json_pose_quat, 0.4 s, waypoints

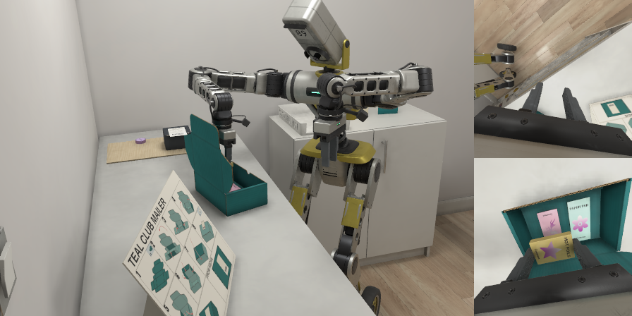R 436 -232 927, 6 -4 -100, 48 88 0, 73. L 528 194 1037, 0 0 -100, 100 -6 0, 40. Base. Camera 1691 635 1534, -78 -50 -37, -52 85 -5
{"right": {"position": [0.436, -0.232, 0.927], "rotation": [0.033, 0.249, 0.968, -0.010], "gripper": 0.073}, "left": {"position": [0.528, 0.194, 1.037], "rotation": [0.000, 0.727, 0.687, 0.002], "gripper": 0.040}, "base": [0.000, 0.000, 0.000]}

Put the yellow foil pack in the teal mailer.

{"right": {"position": [0.477, -0.161, 0.873], "rotation": [0.034, 0.249, 0.968, -0.008], "gripper": 0.067}, "left": {"rotation": [0.000, 0.726, 0.688, 0.002]}}
